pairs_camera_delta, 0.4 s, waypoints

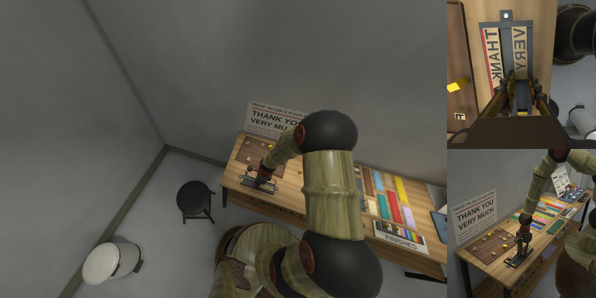R 220 223 953, 0 54 84, -33 80 -51, 25. Base. Camera 959, 0 -54 -84

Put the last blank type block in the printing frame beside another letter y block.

position x=+0 y=+0 z=+0 rotation rx=-0.1 ry=+0.0 rz=+0.0 grip=+15 | base forward=+0 left=+0 turn_left=+0.0
